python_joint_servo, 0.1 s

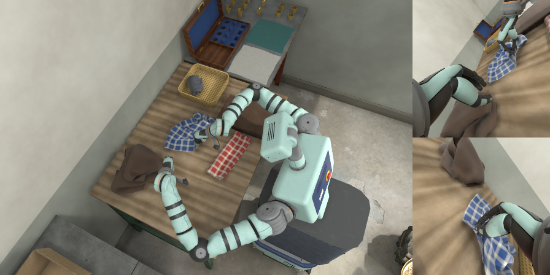R joints 107 43 -63 106 87 -106 107, 598 5 859, 8 2 -100, 98 18 8, 0, tips 12 42 102, 16 47 104, 4 34 101. L joints 80 71 -28 95 122 -78 7, 637 202 929, 15 -21 -97, -56 79 -26, 22, tips 13 -22 105, 18 -57 105, 4 -56 105. Torso joints 75. Base. Camera 185 601 2148, 27 -43 -86, -89 -45 -5
right.servo_j([1.860, 0.755, -1.108, 1.855, 1.515, -1.844, 1.874])
right.gripper.move(0.000)
right.move_thumb(0.012, 0.042, 0.102)
right.move_index(0.016, 0.047, 0.104)
right.move_middle(0.004, 0.034, 0.101)
left.servo_j([1.401, 1.240, -0.487, 1.658, 2.126, -1.364, 0.121])
left.gripper.move(0.022)
left.move_thumb(0.013, -0.022, 0.105)
left.move_index(0.018, -0.057, 0.105)
left.move_middle(0.004, -0.056, 0.105)
torso.move(0.075)
base.move(0.000, 0.000, 0.000)

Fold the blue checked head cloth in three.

right.servo_j([1.881, 0.769, -1.071, 1.835, 1.517, -1.820, 1.796])
right.move_thumb(0.017, 0.066, 0.087)
right.move_index(0.017, 0.030, 0.096)
right.move_middle(0.005, 0.030, 0.099)
left.servo_j([1.400, 1.241, -0.485, 1.656, 2.130, -1.365, 0.119])
left.move_middle(0.004, -0.056, 0.106)
